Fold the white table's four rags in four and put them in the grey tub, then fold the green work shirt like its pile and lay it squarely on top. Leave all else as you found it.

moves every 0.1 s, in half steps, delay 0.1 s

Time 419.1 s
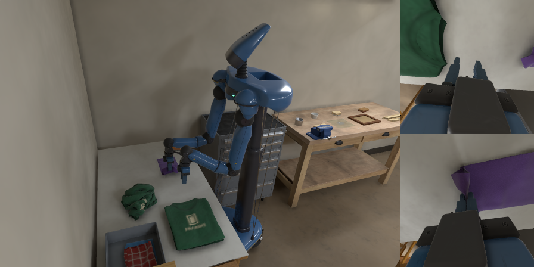C528 R453793645501600500468500595006e524742680 L481773587492600500476498597035e560744585

hold
R494476511494500501500
R490454522490502500500
R488452531490502497500
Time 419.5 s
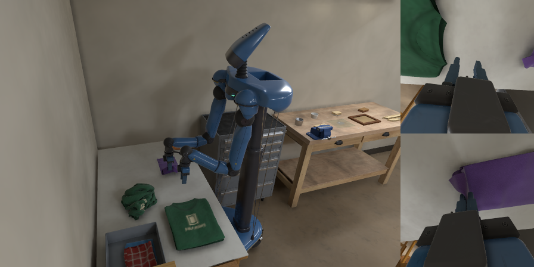C528 R452791646500600498468502595006e524742681 L481773587492600500476498597035e560744585

R488462534488500496500
R485472537483500496500
R486480540480500496500
R485486544478500495500
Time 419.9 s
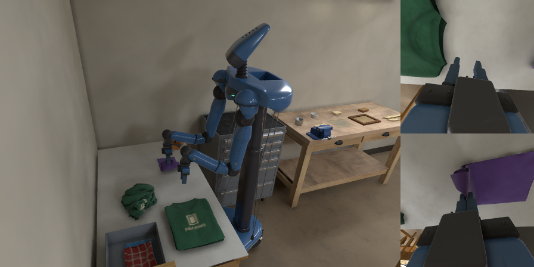C528 R449783653503599488469513594006e522742683 L481773587492600500476498597035e560744585

R485488547477500494500
R485490547477500494500
R485496547477500494500
R485504547478500492500
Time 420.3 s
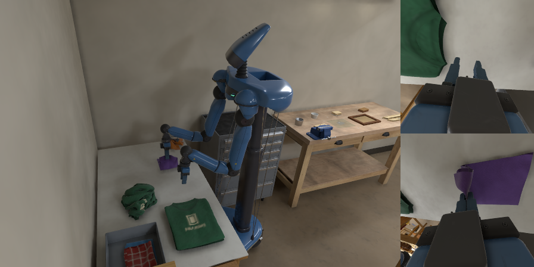C528 R446780663507595470470531590006e520742688 L481773587492600500476498597035e560744585

R485510547479500494500
R485516547478500495500
R486522546478500495500
R486524543480500496500
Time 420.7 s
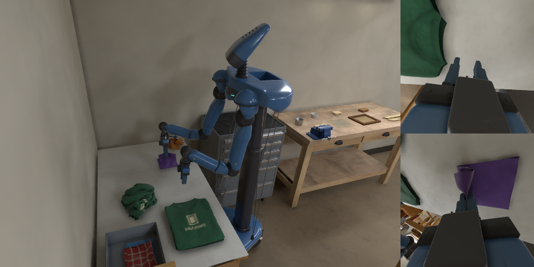C528 R442782674512588454472547584006e515740692 L481773587492600500476498597035e560744585

R489524540481500495500
R488528537479500494500
R488532534479500494500
R489536532480502496500
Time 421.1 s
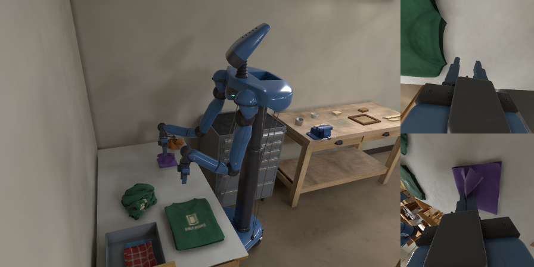C528 R440788682515579440474561574006e508737698 L481773587492600500476498597035e560744585

R492536529483502496500
R496522517490500497500
R499506507
hold
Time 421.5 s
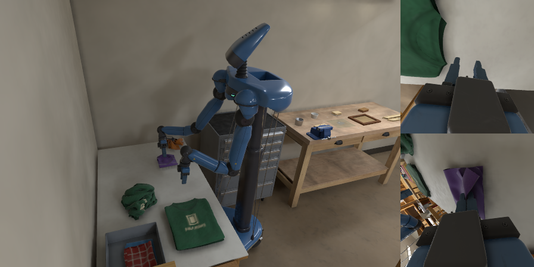C528 R438795688517570430477572566006e501733704 L481773587492600500476498597035e560744585

hold
hold
hold
hold
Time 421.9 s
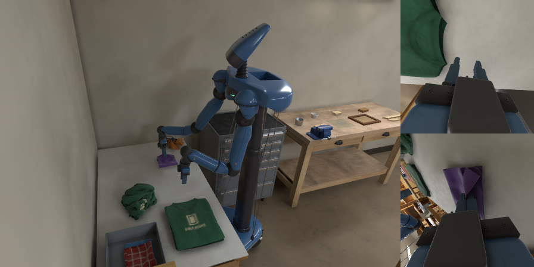C528 R438795688517570431477571566006e501733704 L481773587492600500476498597035e560744585

R500500500500500500524
hold
hold
hold
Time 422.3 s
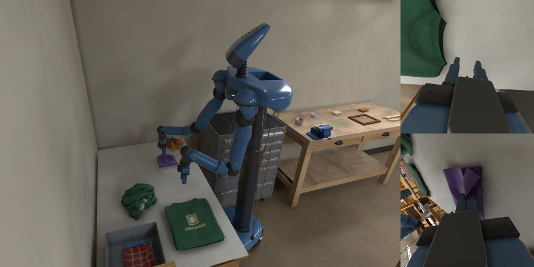C528 R438795689517570431477571566008e501733704 L481773587492600500476498597035e560744585

hold
hold
hold
hold
hold
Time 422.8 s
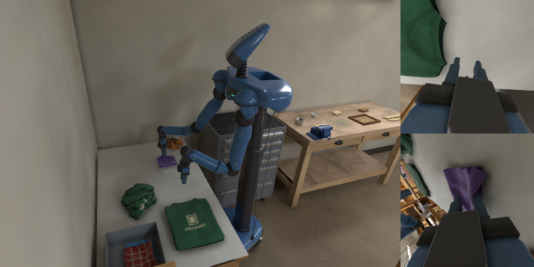C528 R438795688517570431477571566030e501733704 L481773587492600500476498597035e560744585

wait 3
R499502504512500504500
R500506510525500507500
R500506513531500507500
R499506517531500507500
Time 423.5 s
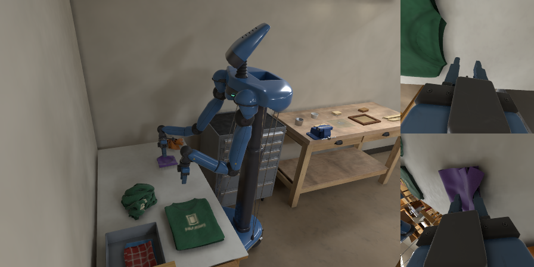C528 R438796690515579440474562574030e503735702 L481773587492600500476498597035e560744585

R499506520529500508500
R498506524532500508500
R496506530532498508500
R496506533531498507500
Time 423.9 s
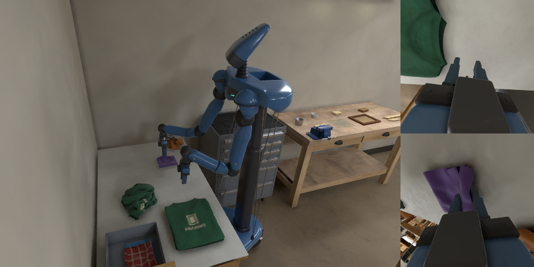C528 R437797695510591460471541587030e508737699 L481773587492600500476498597035e560744585

R497504539529500508500
R496502543529500508500
R494502549528500507500
R491500549525500505500
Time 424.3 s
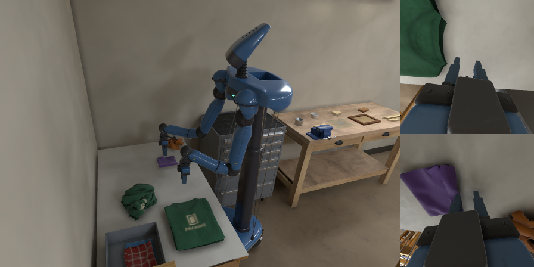C528 R436798704504598482469519593030e511739697 L481773587492600500476498597035e560744585

R494496542520500504500
R497486529516500505500
R502470517512500504500
R505458509509500502500
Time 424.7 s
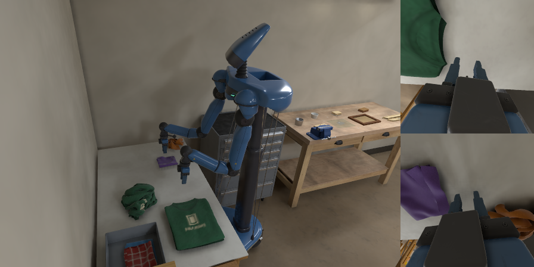C528 R435796712501600496468504595030e512739697 L481773587492600500476498597035e560744585

R507456503
R510460498503500500500
R510464490
R513466484
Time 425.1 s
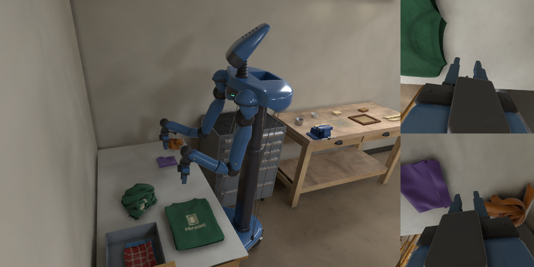C528 R437787712500600500468500595030e514740696 L481773587492600500476498597035e560744585

R515468479
R517470473
R518470465
R519472464
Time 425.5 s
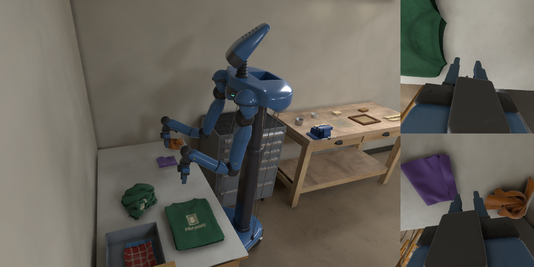C528 R440780707500600500469500595030e516741694 L481773587492600500476498597035e560744585

R513484477
hold
hold
hold
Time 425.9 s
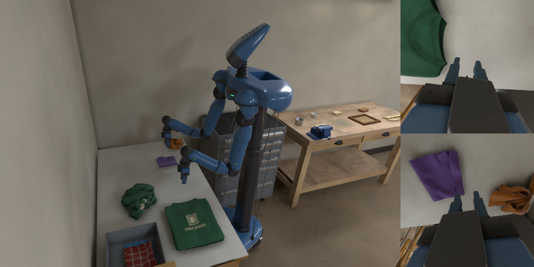C528 R442777703500600500468500595030e518741693 L481773587492600500476498597035e560744585

hold
hold
R498500483500516500540
R498502468500532500500
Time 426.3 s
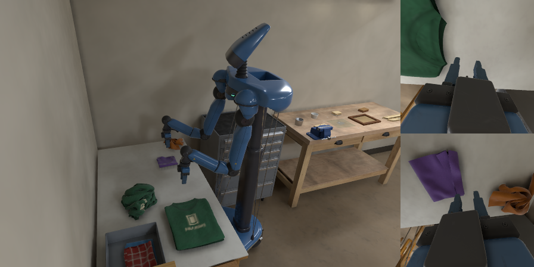C528 R442777703500600499470501595030e518741693 L481773587492600500476498597035e560744585

R498504465500536500500
R496506466500538500500
R498508468500538500500
R500508469500536500500
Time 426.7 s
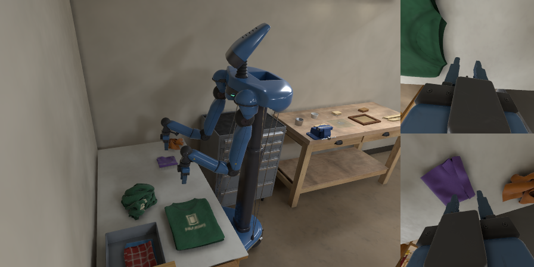C528 R441778695500600500498500600052e518741691 L481773587492600500476498597035e560744585

R500510472500536500500
R499512473500536500500
R499514473500536500500
R500516474500538500500
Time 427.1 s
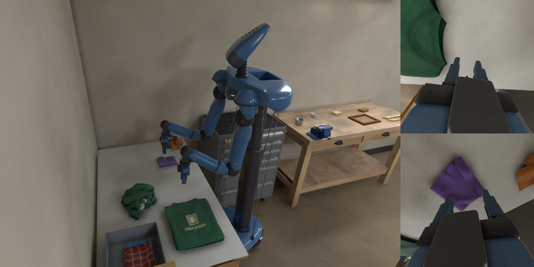C528 R441781689500600500526500597070e519741690 L481773587492600500476498597035e560744585

R500516477499538502500
R499518479499536502500
R501518480500536500500
R502518481500536500500
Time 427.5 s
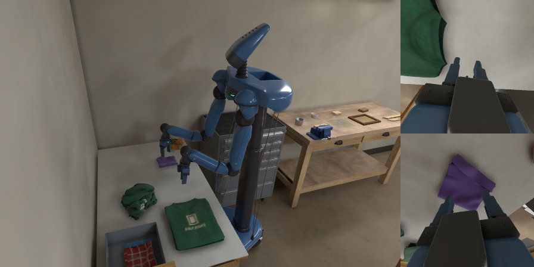C528 R441785684500600500552500585070e519742688 L481773587492600500476498597035e560744585

R503520484500536500500
R503522484500538500500
R501522486500538500500
R502524488500536500500
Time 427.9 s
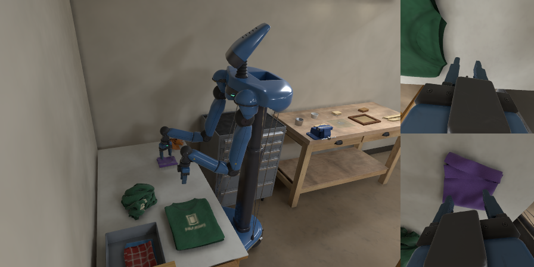C528 R441789680500600500575500567070e520742687 L481773587492600500476498597035e560744585

R502530488499536502500
R503534490500536500500
R502536491500536500500
R501536493499534502500
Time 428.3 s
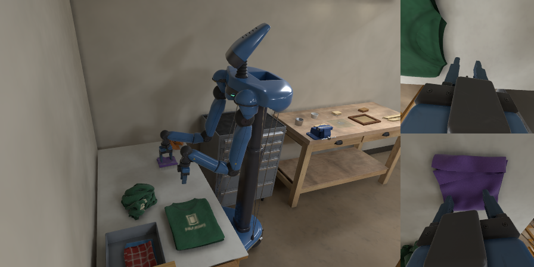C528 R442796677500600500590500543070e521742687 L481773587492600500476498597035e560744585

R501524496500522500500
hold
hold
hold
R495500519
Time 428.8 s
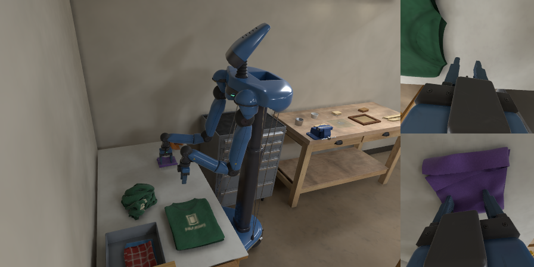C528 R442800677500600500595500531070e521742687 L481773587492600500476498597035e560744585

R490500538
R486500546
R488502544499498502500
R489502542
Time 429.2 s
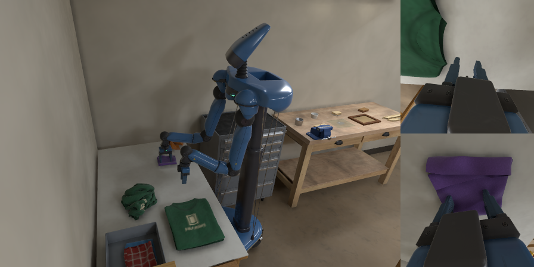C528 R440800683500600500595500531070e520742688 L481773587492600500476498597035e560744585

R487498541
R487492541
R487488541
R487486541
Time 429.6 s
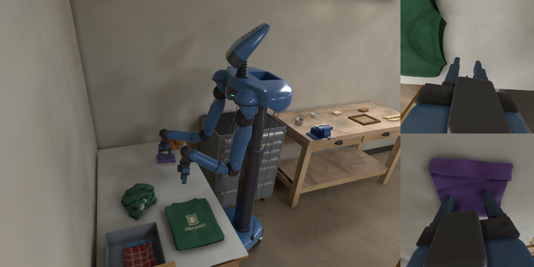C528 R437800692499600499595501532070e517741690 L481773587492600500476498597035e560744585

R487486541
R488490544
R486494546
R486496543
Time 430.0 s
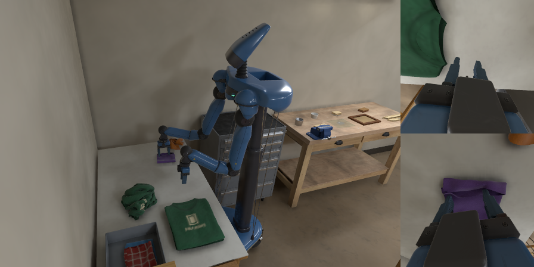C528 R434797702500600499595501532070e514740693 L481773587492600500476498597035e560744585

R487494538500498500500
R493488531500486500500
R498478522501472498500
R502468517502466501500
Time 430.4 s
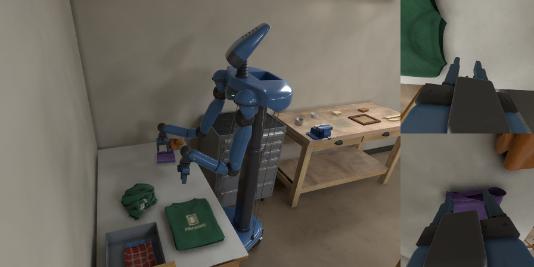C528 R432796710500600499593501536070e511739696 L481773587492600500476498597035e560744585

R504464514502464501500
R508468509500462500500
R505472507500462500500
R506478505501464498500
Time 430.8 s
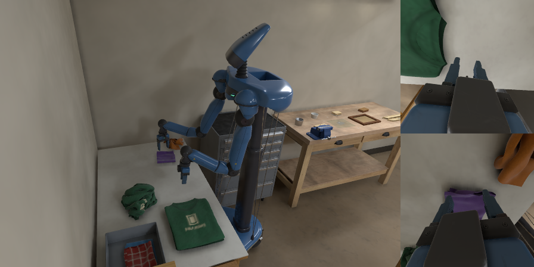C528 R433789713499600500580501561070e511738697 L481773587492600500476498597035e560744585

R506482502501464498500
R506484499500462500500
R507484498500462500500
R507486498498464499500
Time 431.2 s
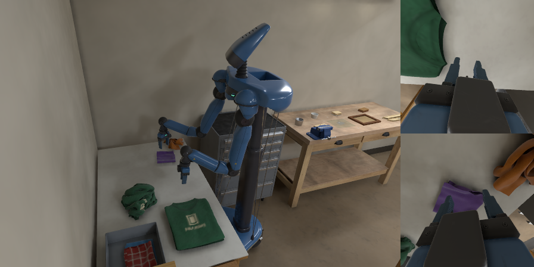C528 R434784714500600500559500581070e511739697 L481773587492600500476498597035e560744585

R507488498498464499500
R507488498500464500500
R508488496500464500500
R508488493500462500500
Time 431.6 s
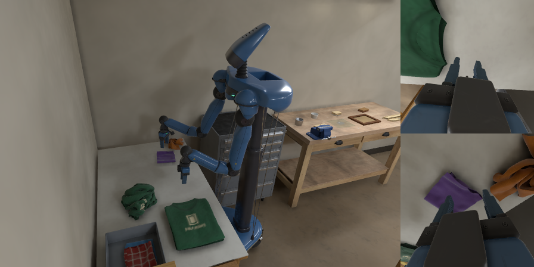C528 R435781713500600500534500594070e512739697 L481773587492600500476498597035e560744585

R508490491500462500500
R509492489500464500500
R510492488500464500500
R509494486500464500500
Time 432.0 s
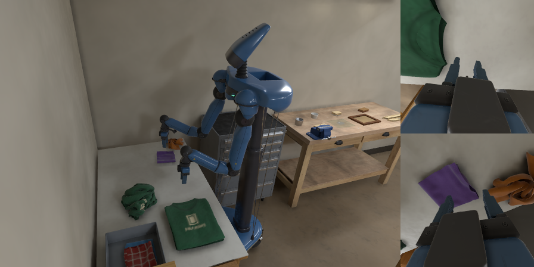C528 R437779712500600499506501600070e513739696 L481773587492600500476498597035e560744585

R508496483500464500500
R511496480500462500500
R511498480500466500500
R506498489500480500500
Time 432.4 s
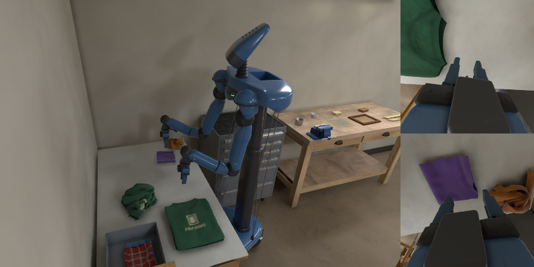C528 R439778708500600500477500597070e515740695 L481773587492600500476498597035e560744585

R503500497
R500500500
R500500500500500500500
R499502502500500500494
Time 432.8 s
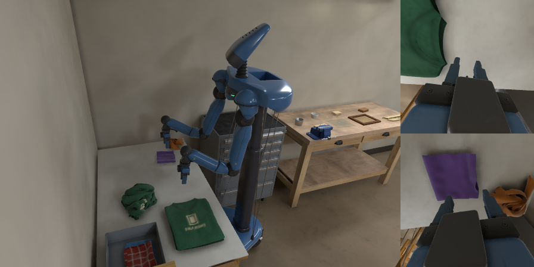C528 R440778707500600500468500595070e516741694 L481773587492600500476498597035e560744585

R499520504500504500500
R498540509500506500500
R498550509500506500500
R499552507500508500494
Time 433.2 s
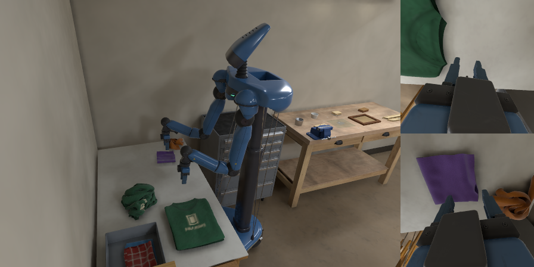C528 R440784708500600500471500596064e517741694 L481773587492600500476498597035e560744585

R499552504500506500494
R500550503502504501494
R502548501502504501494
R500546500
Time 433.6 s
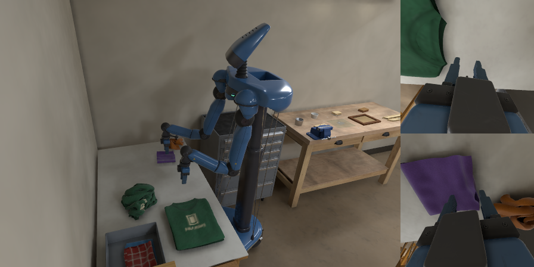C528 R439796709500600500475500597052e518741694 L481773587492600500476498597035e560744585

R500528500
R500508500
hold
hold
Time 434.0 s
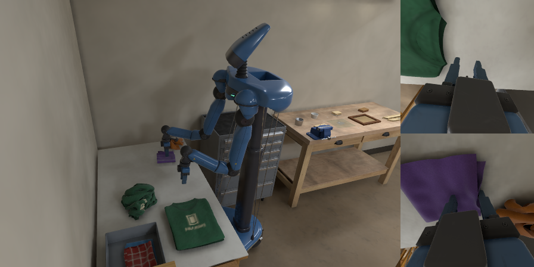C528 R439801709500600500476500597052e518741694 L481773587492600500476498597035e560744585

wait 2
R500502500500500500497
hold
R500502500
R500504500500500500497
hold
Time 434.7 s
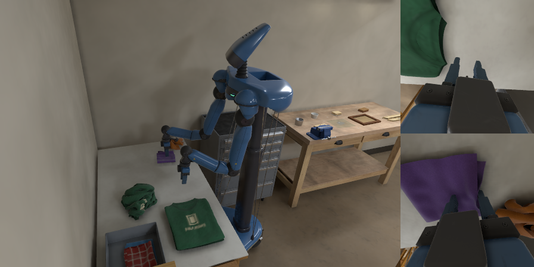C528 R439801709500600500476500597049e518741694 L481773587492600500476498597035e560744585

R500504503500500500497
hold
R499506502501500498497
hold
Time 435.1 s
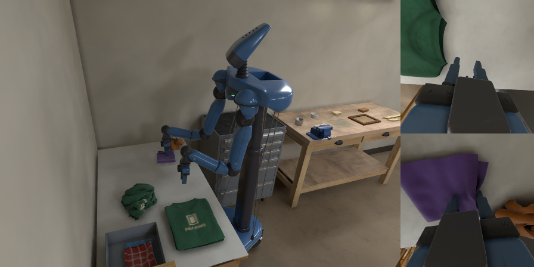C528 R439801709500600499476501597043e518741694 L481773587492600500476498597035e560744585

R502504501502500501497
hold
R499506502501500498497
R499506502501500498500
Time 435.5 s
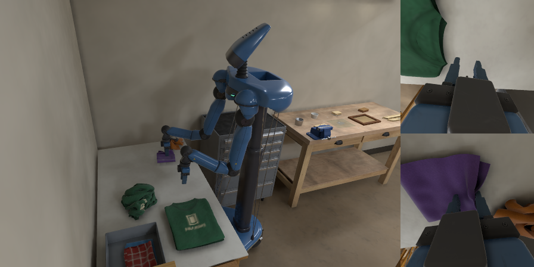C528 R439801708500600499476500597038e518741694 L481773587492600500476498597035e560744585

R500504503502500501497
hold
R502506501500500500497
hold
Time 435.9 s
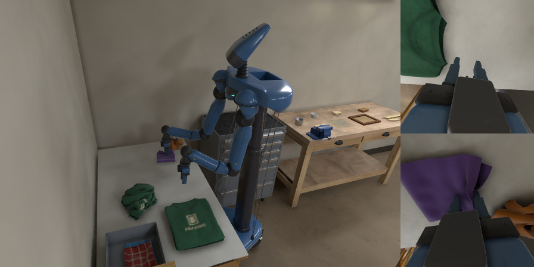C528 R439801709500600500476500597032e518741694 L481773587492600500476498597035e560744585

R502506501501500498497
hold
R500506503502500501497
hold
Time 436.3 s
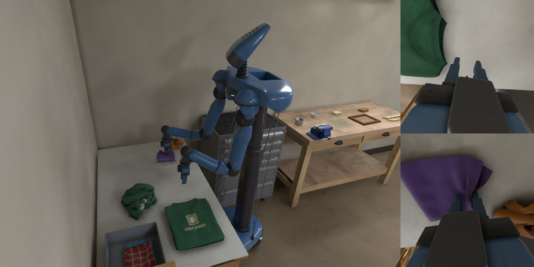C528 R439801708500600499476501597027e518741694 L482773587492600500476498597035e560744585

R500508503501500498497
hold
R499506502500500500497
hold
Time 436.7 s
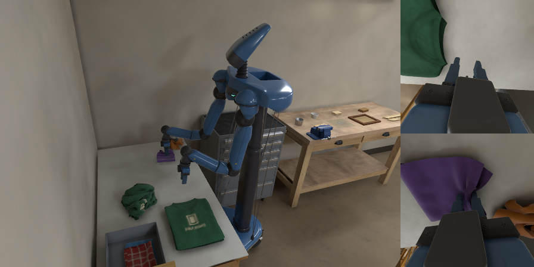C528 R439801709500600500475500597022e517741694 L482773587492600500476498597035e560744585

R502506501502500501497
R502506501
R500508500501500498497
hold
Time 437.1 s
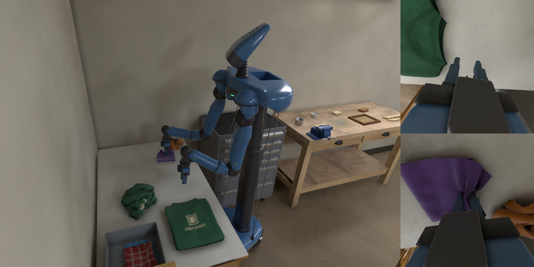C528 R439801709500600500476500597018e518741694 L481773587492600500476498597035e560744585

R502508501500500500497
hold
R500508500500500500497
hold
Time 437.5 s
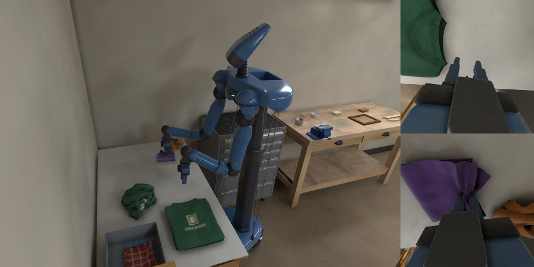C528 R439801709500600500476500597013e518741694 L482773587492600500476498597035e560744585

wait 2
R501508498
hold
R503508497
R501508496
R501508496
hold
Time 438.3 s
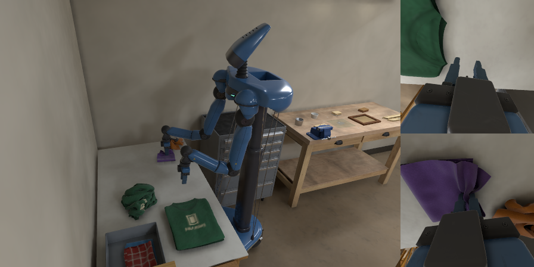C528 R439801708500600500476500597013e518741694 L482773587492600500476498597035e560744585

R503508497
R502510494
hold
R504508495
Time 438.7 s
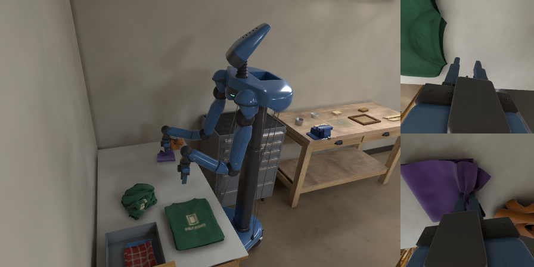C528 R439801708500600500476500597013e518741694 L482773587492600500476498597035e560744585

hold
R501508496
hold
R503510497
hold
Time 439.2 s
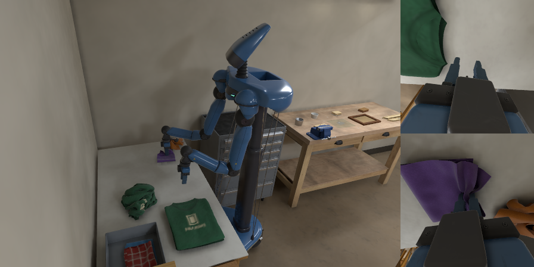C528 R440801707500600500476500597013e518741694 L482773587492600500476498597035e560744585

hold
R501510498500500497496
R501510498500500497504
hold
hold
